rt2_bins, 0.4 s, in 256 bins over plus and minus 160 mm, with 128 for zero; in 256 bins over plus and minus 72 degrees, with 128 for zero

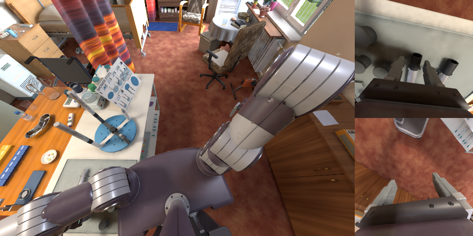R 202 -418 394, -1 0 -100, 85 53 -1, 94. L 10 546 45, 6 -2 -100, 29 96 0, 51. Base. Camera 3 -17 930, 48 -14 -87, -27 -96 0

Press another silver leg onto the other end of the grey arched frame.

0 128 128 128 128 128 128 0 128 128 112 128 128 128 117 128 128 128
